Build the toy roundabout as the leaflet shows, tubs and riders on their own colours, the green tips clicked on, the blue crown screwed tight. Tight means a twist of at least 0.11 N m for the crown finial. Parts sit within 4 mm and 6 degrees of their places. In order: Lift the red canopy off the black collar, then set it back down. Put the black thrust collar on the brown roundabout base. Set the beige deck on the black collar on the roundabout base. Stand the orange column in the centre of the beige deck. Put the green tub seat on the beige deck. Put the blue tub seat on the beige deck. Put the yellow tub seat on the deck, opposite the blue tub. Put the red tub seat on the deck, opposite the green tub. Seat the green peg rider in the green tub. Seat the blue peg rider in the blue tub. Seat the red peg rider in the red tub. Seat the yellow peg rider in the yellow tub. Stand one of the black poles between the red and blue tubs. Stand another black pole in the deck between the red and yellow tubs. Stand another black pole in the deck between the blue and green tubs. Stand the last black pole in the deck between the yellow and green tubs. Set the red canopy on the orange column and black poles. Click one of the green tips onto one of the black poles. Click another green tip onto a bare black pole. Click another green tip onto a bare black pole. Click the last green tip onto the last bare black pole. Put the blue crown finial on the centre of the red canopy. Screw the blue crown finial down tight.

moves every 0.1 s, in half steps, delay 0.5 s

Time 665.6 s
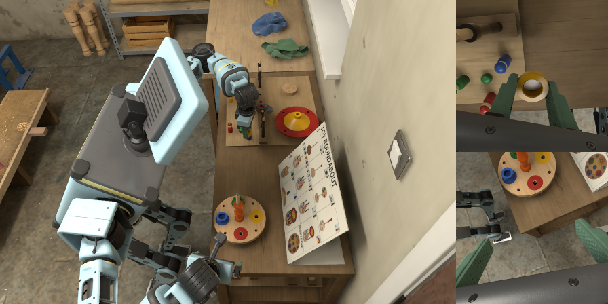C551 R481737342513584552597500476110e414722279 L507772486500600500471500404037e466723554

L496492392498464501500
L501494393497464499500
L509494393499464498500
L516492393500464500500
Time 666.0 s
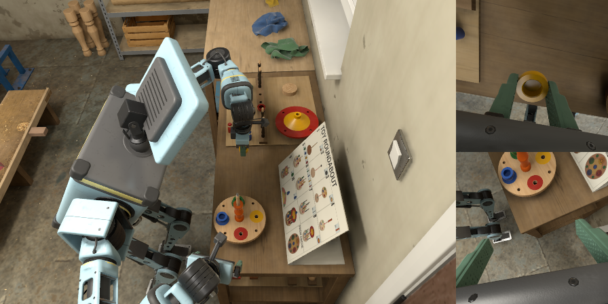C551 R481737342513584552597500476110e414723279 L502770462500600501498501400037e482720540

L523492394500464500500e526486399
L529498395499466498500e518488397
L532504397499468498500e512498398
L530522408499474498500e507512409
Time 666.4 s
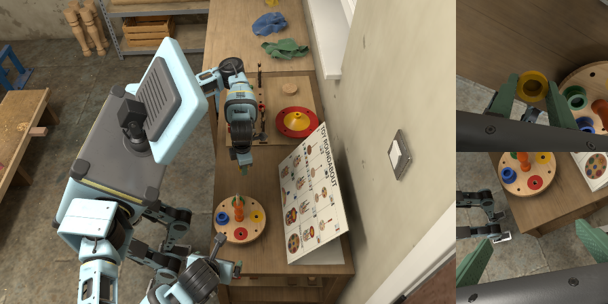C551 R481737342513584552597500476110e414722279 L501769439500600500525500403037e495717519

Re497494499 L528540424499482498500e503524425
L520548452499490498500e500524455
L509546480499496498500
L504528495
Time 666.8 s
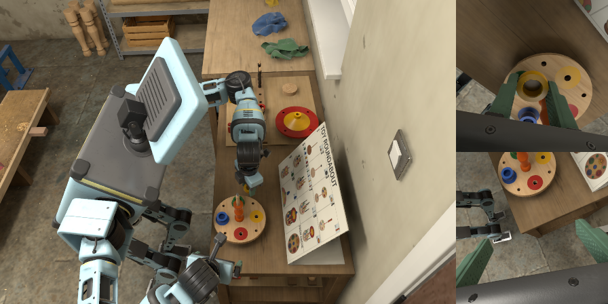C551 R481737342513584552597500476110e414722279 L506768415499600501550501413037e501715495

hold
L501500502500500500500
hold
hold
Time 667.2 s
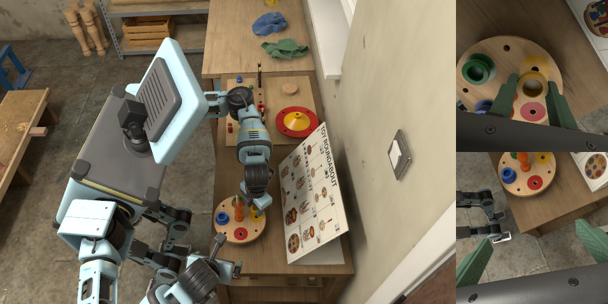C551 R481737342513584553597500476110e413722278 L511776401500600501560501420037e502719478

hold
hold
L501500502
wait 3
L499508498499500498500
L501516497
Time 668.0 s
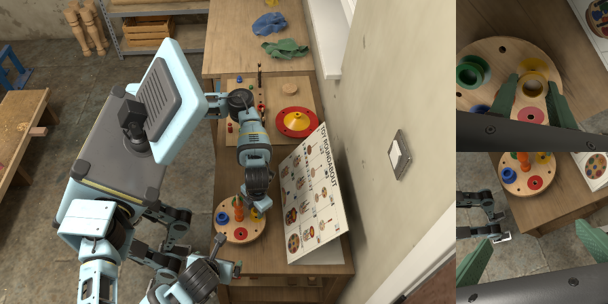C551 R481737342513584553597500476110e413722278 L511778400500600500560500420037e502721477

L501518497499500498500
L499516498
L500516500
L501518502
hold
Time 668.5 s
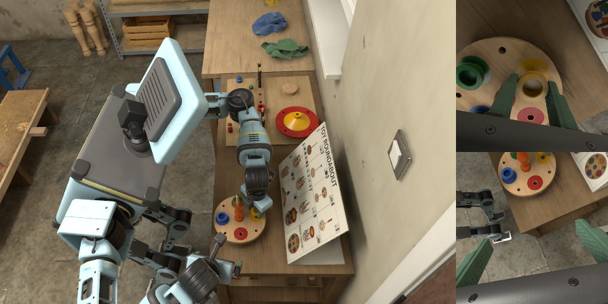C551 R481737342513584553597500476110e413722278 L511779400501600500560500420037e502721478

hold
L499500498
hold
hold
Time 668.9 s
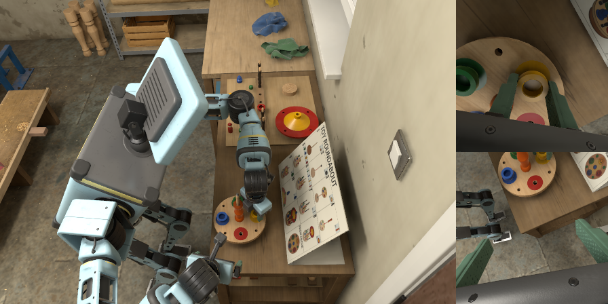C551 R481737342513584553597500476110e413722278 L511783400501600500560499420037e502723477

hold
L500500500500500500517
hold
hold
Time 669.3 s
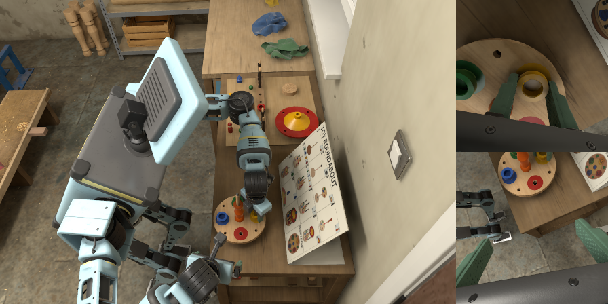C551 R481737342513584553597500476110e413722278 L511784400501600499560499420037e502724478

hold
L500490500
L500472500
L500448507500502500500
L500430519500506500500e498460520
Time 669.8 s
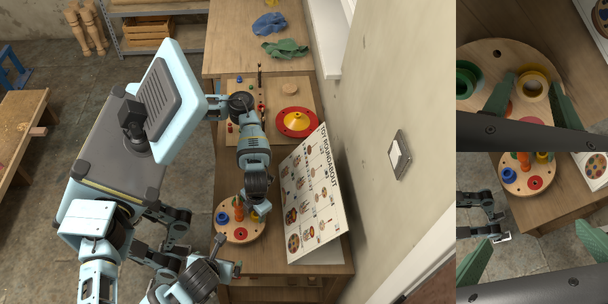C551 R481737342513584553597500476110e413722278 L511784400501600500560499420047e502724477

L499430543502514499500e498456542
L496442573502524496500e496464573
L494462596502532496500e495480593
L493478606502538496500e488492602
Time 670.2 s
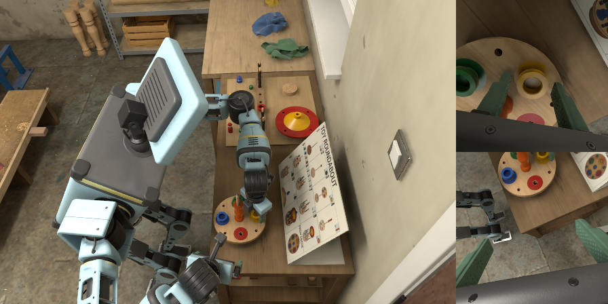C551 R481737342513584553597500476110e413722278 L511782400501600500560499420054e502722478

L493496610504542495500e481500606
L493504610504542495500e474506606
L493508610503540493500e467512606
L494510607501540494500e456512607
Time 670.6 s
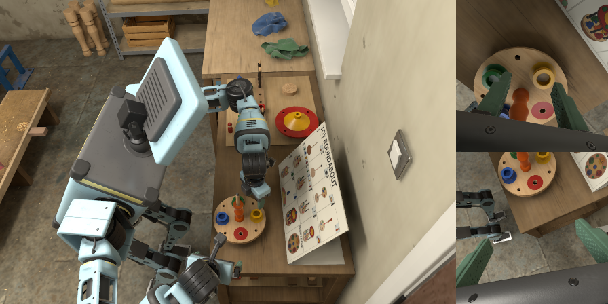C551 R481737342513584553597500476110e413722278 L511769407502600500553499415054e501714487

L494510607501540494500e446512607
L492510609501540494500e437514603
L492508609501542494500
L493508606500542496500
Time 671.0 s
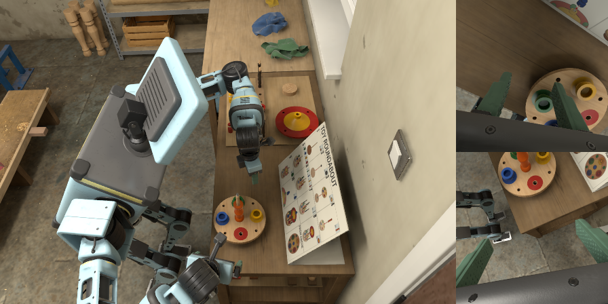C551 R481737342513584553597500476110e413722278 L509765433507600500523499403054e497714510

L493510606500540496500
L495508605500540496500
L497508605499540494500
L500510606497542495500
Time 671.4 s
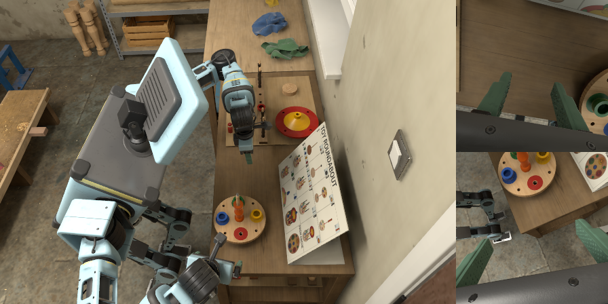C551 R481737342513584553597500476110e413722278 L508767455512599498496499400054e485717535

L505508606497542495500
L511508604497542495500
L521508602497542495500
L530508601497540495500
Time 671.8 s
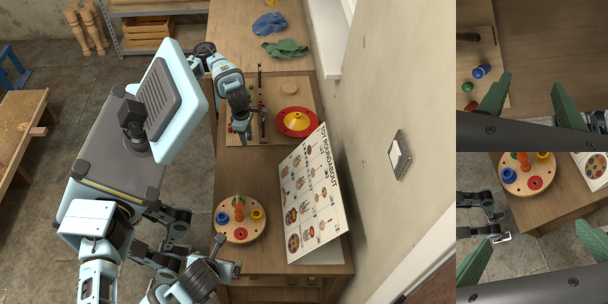C551 R481737342513584553597500476110e413722278 L507769481515599493461499408054e465722555

L538508599497540495500
L545510595497542495500
L551514589495538496500
L552524583496530498500
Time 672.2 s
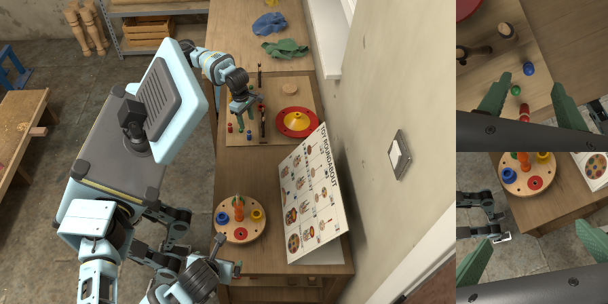C551 R481737342513584553597500476110e413722278 L508771505515598485435499424054e443725565

L541534566499518498500
L524540539502510499500
L512532519502504499500
hold
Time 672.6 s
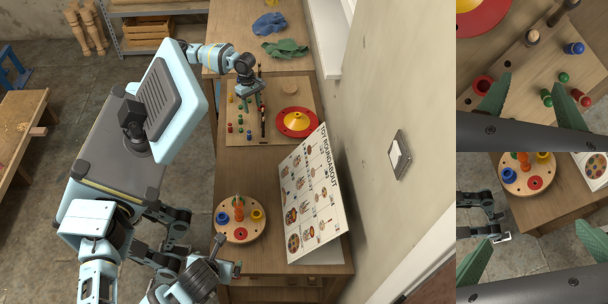C551 R481737342513584553597500476110e413722278 L515772524514597479417500445054e437725567

hold
hold
hold
hold
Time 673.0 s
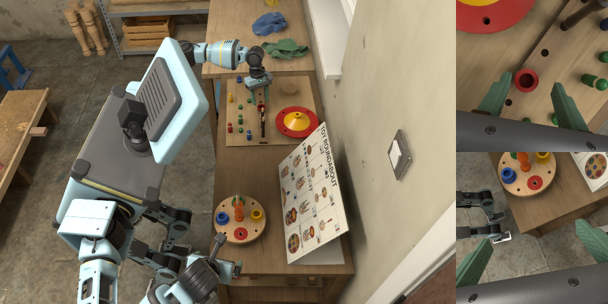C551 R481737342513584552597500476110e413722279 L525779541510596474407499462054e443726565

L500520500
L500540500
L502540499
L502528499
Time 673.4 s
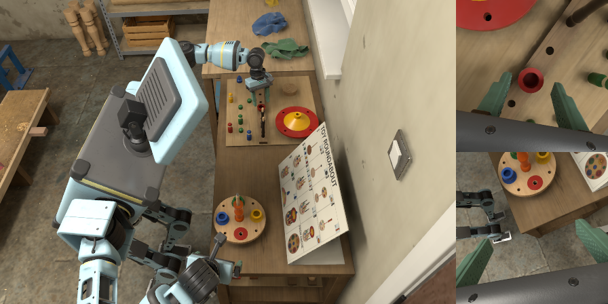C551 R481737342513584553597500476110e413722279 L526781542510596474407500462054e443727565

L500514500
L500504500
hold
L500500500500500500460
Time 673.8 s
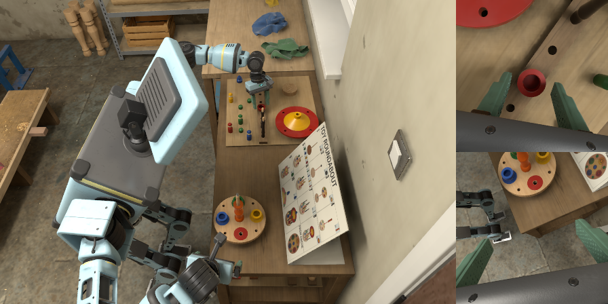C551 R481737342513584553597500476110e413722279 L526787542510596475407500462054e443727565

L500500500500500500460
L500500500500500500460
L500500500500500500463
hold
hold
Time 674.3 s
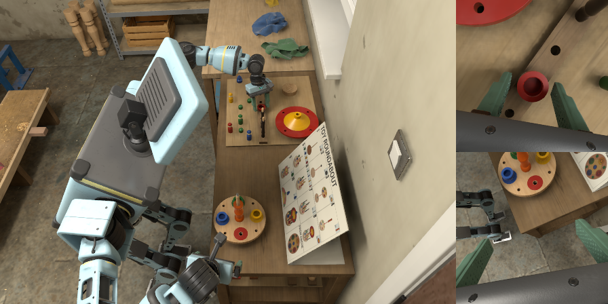C551 R481737342513584553597500476110e413722279 L526789542510596475407500462054e444728565

L500480500
L500458500
L499434498500502500500
L499418494500508500500
L497406480500516500500
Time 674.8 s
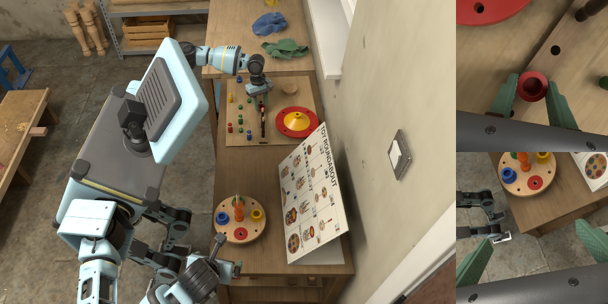C551 R481737342513584553597500476110e413722279 L526789542510596475407500462037e444728565

L495402465500522500500
L490410447500530500500
L485422431498536501500
L485438415499538503500
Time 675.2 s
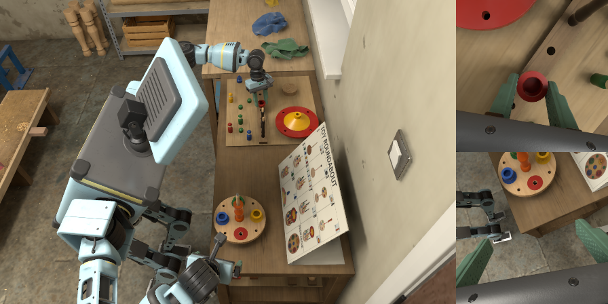C551 R481737342513584553597500476110e413722279 L526781542510596474407500463037e443727565

Re502500499 L483454405501538502500e539484483
L481468398500538500500
L480478397498538501500
L479486395498538501500
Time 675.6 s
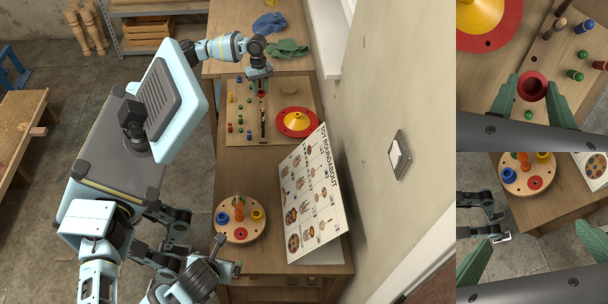C551 R481737342513584553597500476110e413722279 L524760534507596473402501479037e446725564

Re502500499 L482486396500536500500e552488470
L482484396500538500500e558484464
Re502500499 L481484394498538501500e560486456
L481486394498538501500e559490451
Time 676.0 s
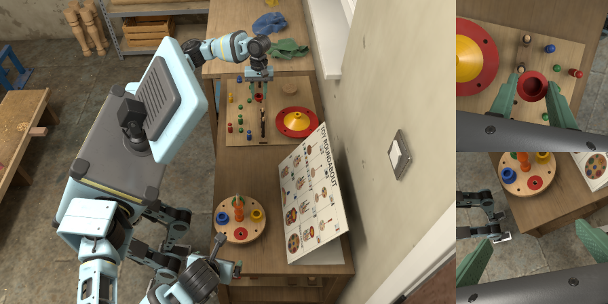C551 R481737342513584552597500476110e413722279 L520749514498596473400500508037e455722560

L482484396497538499500e561486443
L480484397500538500500e561482436
L480484397500538500500
L482486396498536501500
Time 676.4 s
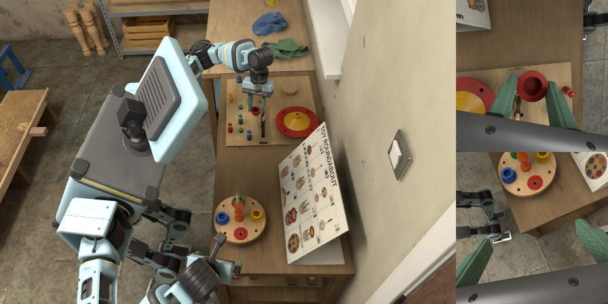C551 R481737342513584552597500476110e413722279 L516745491490596475407500536037e467719553

L482486396498536501500
L482486396498538501500e549482408
L482486396499538498500e543480402
L483484397499538498500e537484397
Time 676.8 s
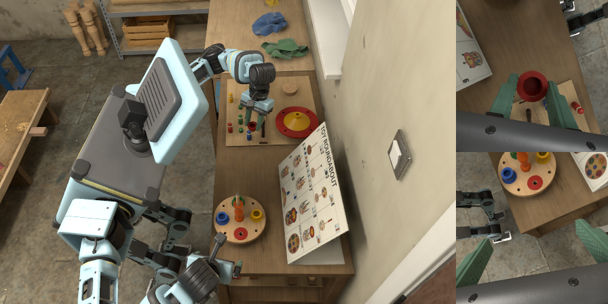C551 R481737342513584552597500476110e414722279 L511742467483596479421500562037e481716540

L483484397498538501500e525470397
L482486396498536501500e514458397
L482486396499536498500e509470390
L482490396499538498500e503482385
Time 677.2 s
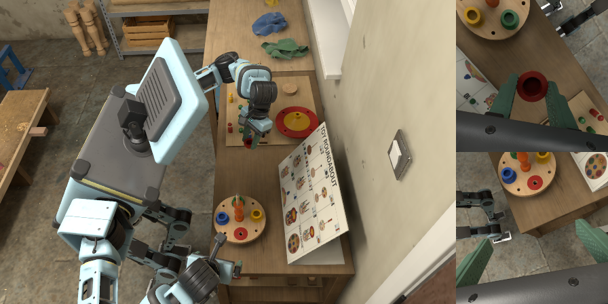C551 R481737342513584552597500476110e414722279 L507739444477596484442499582037e493713521

L483498397498538501500e491472388
L485518401498538501500e486484391
L486536405499536498500e485508396
L487564423499536498500e488528413
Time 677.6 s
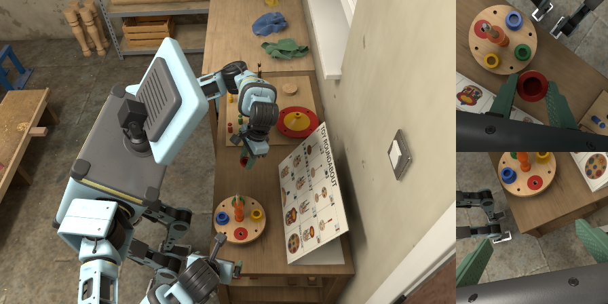C551 R481737342513584552597500476110e414722279 L503736421473596491468500595037e499706498

L491588444497538499500
L497600469497536499500
L499606487500530500500
L500606496500524500500e504550491
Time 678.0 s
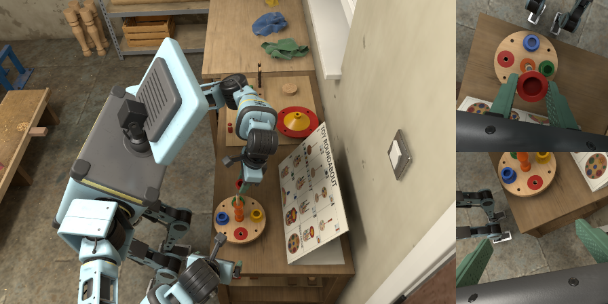C551 R481737342513584552597500476110e414722279 L499736398472596500497500600037e497702472

L500600500499516498500
L500578500499508498500
L500554500500504500500
L500528500
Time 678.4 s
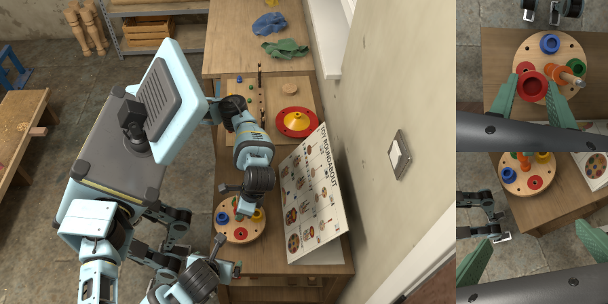C551 R481737342513584552597500476110e414722279 L496753385473596507526500597037e496711457

hold
hold
hold
L499508498
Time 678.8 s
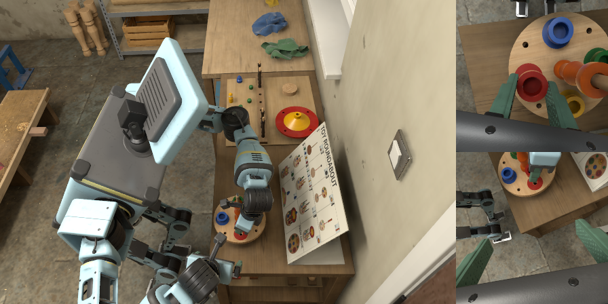C551 R481737342513584552597500476110e414722279 L496774385475596511538500592037e497722455

L499516498502500499500
L499518498
L501514497501500497500
L502516499
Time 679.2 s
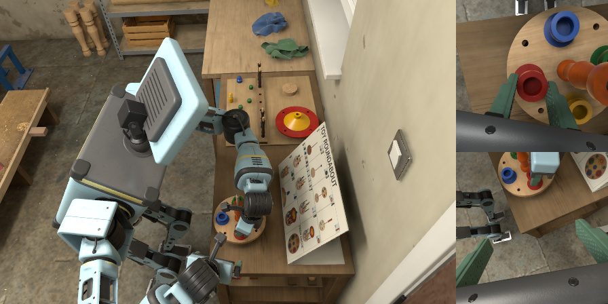C551 R481737342513584553597500476110e414722279 L496778385475596511539500592037e497724455

L500516500500500500500
L500510500
L500504500
hold
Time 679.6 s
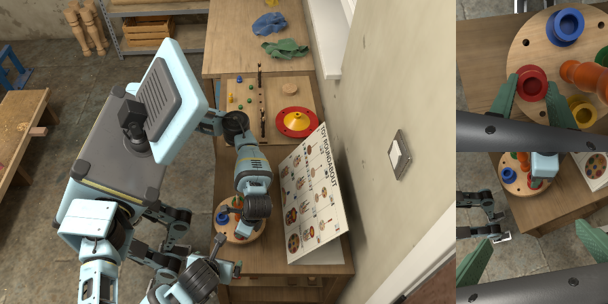C551 R481737342513584553597500476110e414722279 L496781385475596512539499592037e496725455

hold
L500500500500500500517
hold
hold
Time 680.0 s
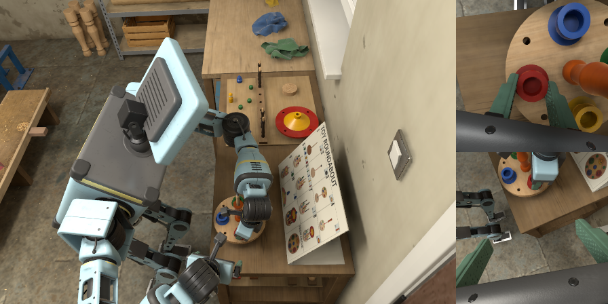C551 R481737342513584553597500476110e414722279 L496784384476596512539499592037e496727454

hold
L500496500500500500486
L500480500
L501462502e500472504
L513444509500498500500
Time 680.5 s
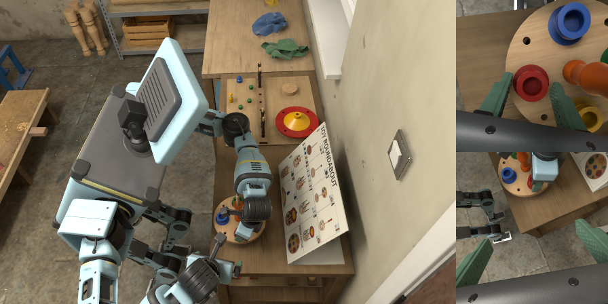C551 R481737342513584553597500476110e414722279 L496784384476596512539499592054e496727454

L525434517500496500500
L550444535500490500500
L571462550500486500500
L583480561499482498500e514488548
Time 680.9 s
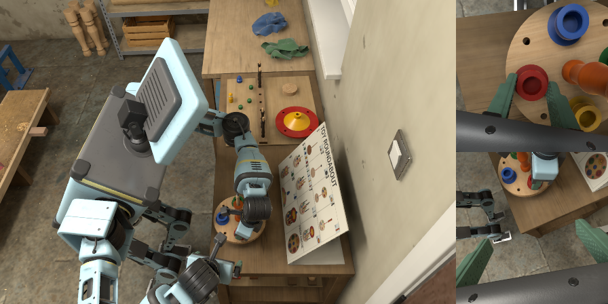C551 R481737342513584553597500476110e414722279 L496782384476596512539499592040e496726454

L578494569499480498500e513488558
L563500581499478498500
L542500594501478497500
L524500603501478497500
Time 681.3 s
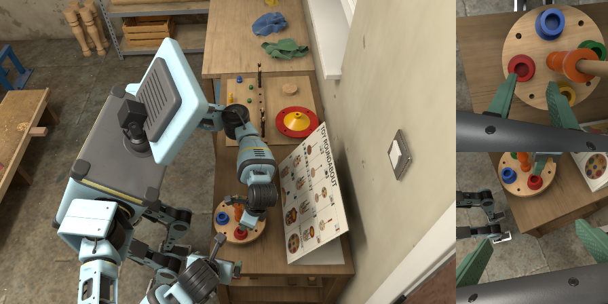C551 R481737342513584553597500476110e414722279 L502769388476596511535499594040e497719458

L507498606501478497500e502500612
L493500606501478497500e492496616
L485500604499478498500e484498614
L480498604500480500500e475496610
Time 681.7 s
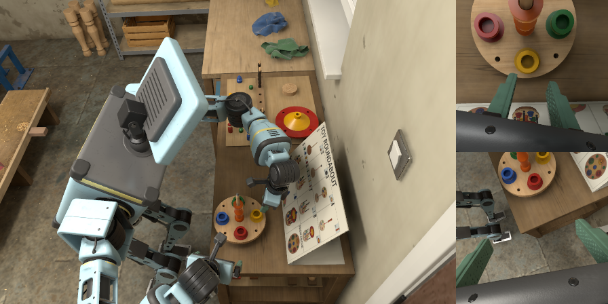C551 R481737342513584553597500476110e413722279 L519767404475597506521499598040e501717471

L478498604500478500500
L476500605502478499500
L476500605502478499500
L478498604502480499500e444502596
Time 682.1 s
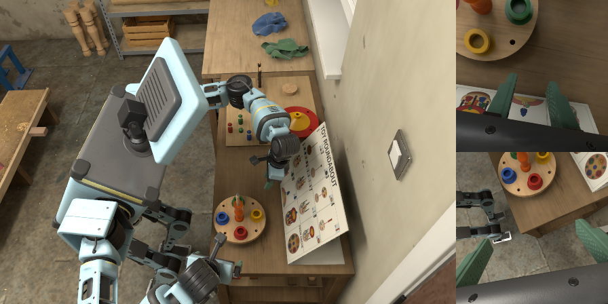C551 R481737342513584553597500476110e413722279 L522767427477597502504499600040e501717496

L478500604502480499500e439500590
Re498496501 L476500602502478499500e434504586
L476498602500478500500e428508578
L476500605500478500500e423506574
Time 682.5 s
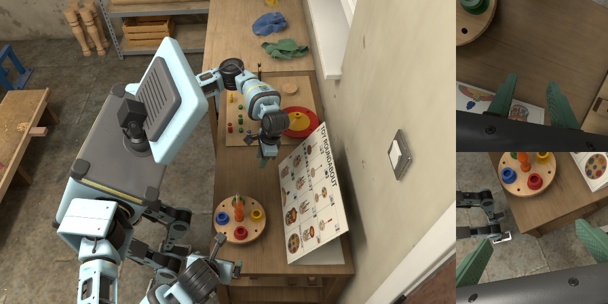C551 R481737342513584553597500476110e413722278 L518766447478598498489500599040e494718521

L476500605502478499500
L478500604502480499500
L478502604502480499500
L478508604502478499500
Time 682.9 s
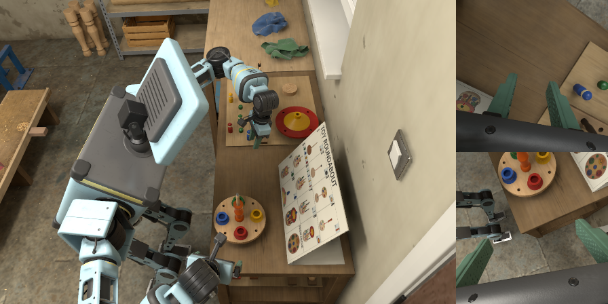C551 R481737342513584553597500476110e413722278 L512766473481598494471500596040e480719541

L478514601501480497500
L481530594502484499500
L483542582502488499500
L488548552502492499500
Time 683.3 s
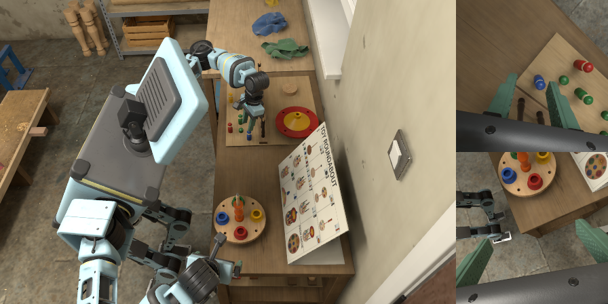C551 R481737342513584553597500476110e413722278 L507766497483598491455500589040e462721556

L494542525
L498526508
hold
hold
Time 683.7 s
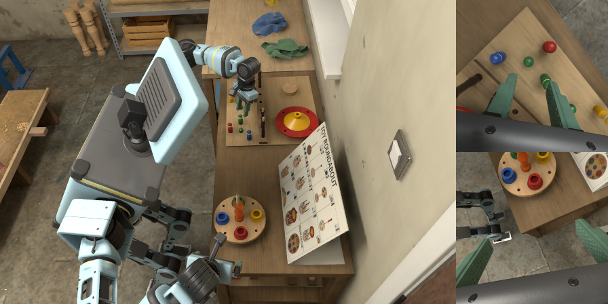C551 R481737342513584553597500476110e413722278 L502770519485598489442501582040e444724565

hold
hold
hold
L502498499
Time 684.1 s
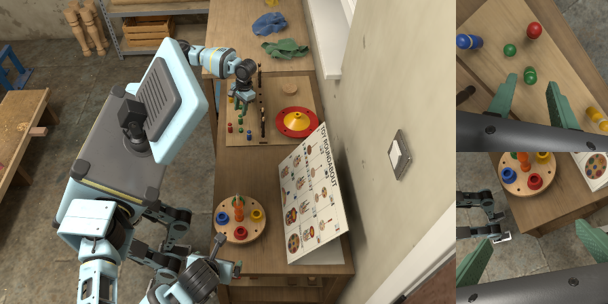C551 R481737342513584553597500476110e413722278 L501779527486598489440500580040e438726566

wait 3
L499520498
L499538498
L500548500
L500548500
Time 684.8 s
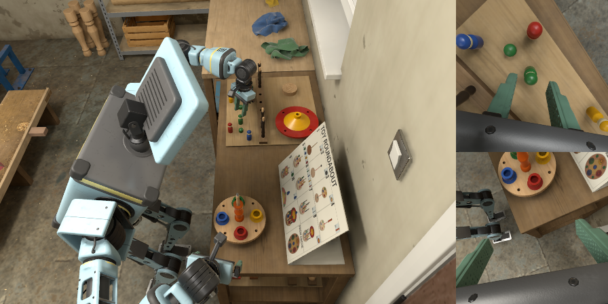C551 R481737342513584553597500476110e413722279 L501778526486598489440500580040e439726566

L500538500
L500526500
L500512500
hold
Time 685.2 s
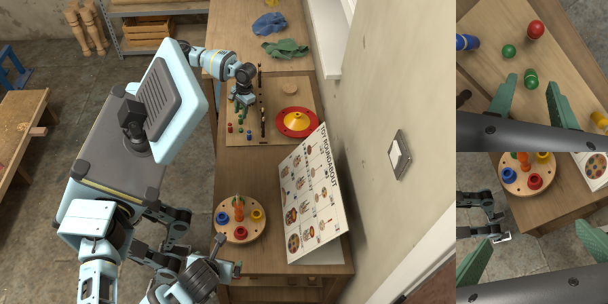C551 R481737342513584553597500476110e413722279 L501784526486598489440500580040e439726566

L500500500
L500500500500500500460
hold
hold
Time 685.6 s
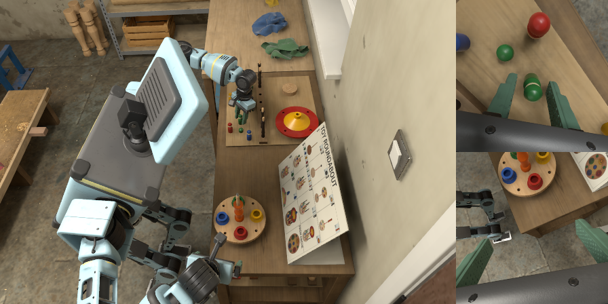C551 R481737342513584553597500476110e413722279 L501792526486598489440500580040e439727566

hold
hold
hold
hold
hold
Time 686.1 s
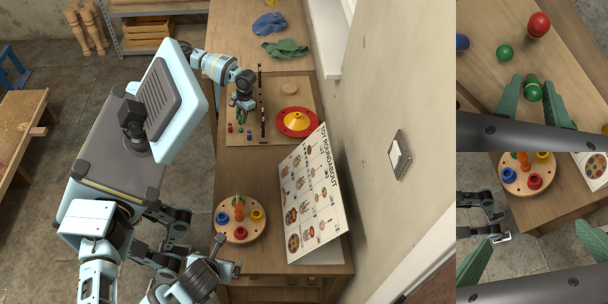C551 R481737342513584553597500476110e413722279 L501792526486598489440500580021e439727566

L499482498
L499464491
L499456465
L497456436
L495464416
L496472406
L495478402e562488478
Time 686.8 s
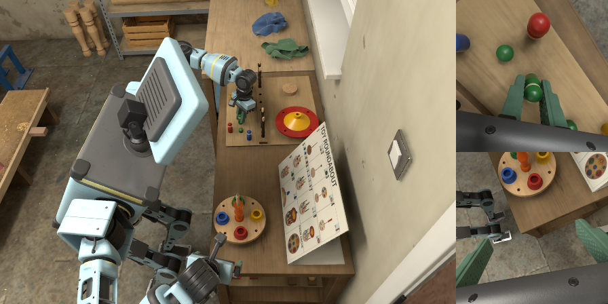C551 R481737342513584553597500476110e413722279 L501791526486598489440500580020e439727566

L495482402e564482474
L496484399e569484466
L494488400e572488460
L496486399
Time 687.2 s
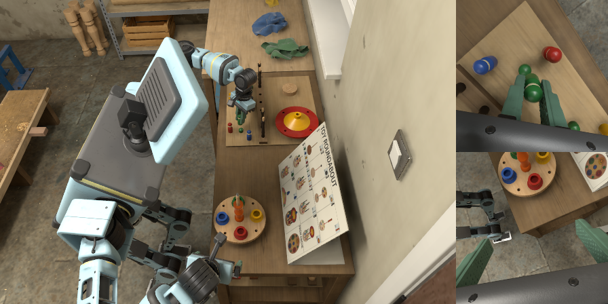C551 R481737342513584553597500476110e413722279 L500781514486599490440500580020e445726565

L494486400
L496486399
L497486401e571482432
L497486401500500500500
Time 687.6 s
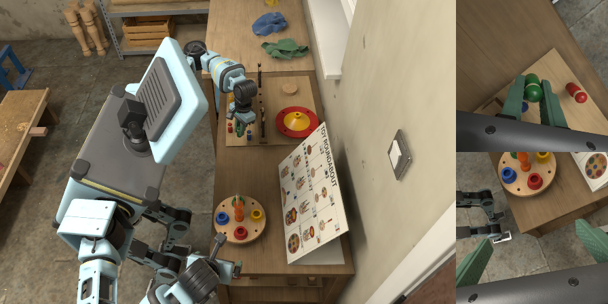C551 R481737342513584552597500476110e413722279 L499777492486598490440500580020e459723559

L494486400
L494488400
L497488401e552486413
L497490401e544480409
